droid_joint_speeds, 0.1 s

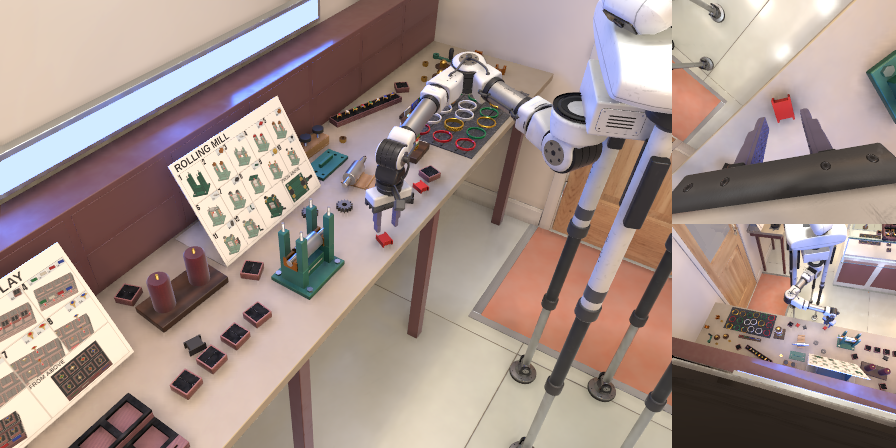R joints 50 96 -100 121 -90 78 -59, 651 71 70, 0 0 -100, 77 63 0, 43. Torso joints 631. Base. Camera 518 1251 1110, 17 -73 -66, -97 -22 0

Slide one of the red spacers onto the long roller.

[0.00, 0.00, 0.00, 0.00, 0.00, 0.00, 0.00, 0.61, 0.000, 0.000, 0.000, 0.00]
